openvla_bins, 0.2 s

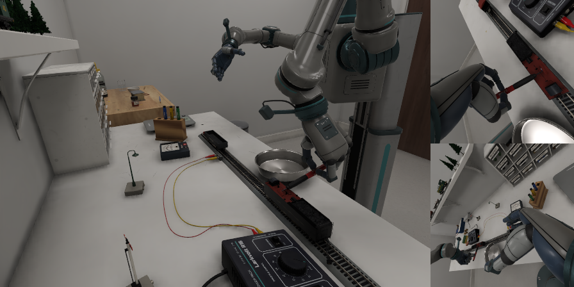R 48 -286 902, 35 52 -78, -81 58 3, 93, tips 15 -10 122, 21 103 119, 4 105 123, -13 105 119, -28 101 98. L 228 63 567, 13 67 73, -50 -59 63, 0, tips 20 -36 104, 22 -56 103, 7 -32 69, -8 -28 65, -17 -31 57. Camera 364, -5 -92 -38

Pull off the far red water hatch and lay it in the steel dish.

128 128 128 128 128 128 255 128 128 128 128 128 128 128 128 128 128 128 128 128 128 128 127 128 128 128 128 128 1 128 128 128 128 128 128 128 128 128 128 128 128 128 128 128
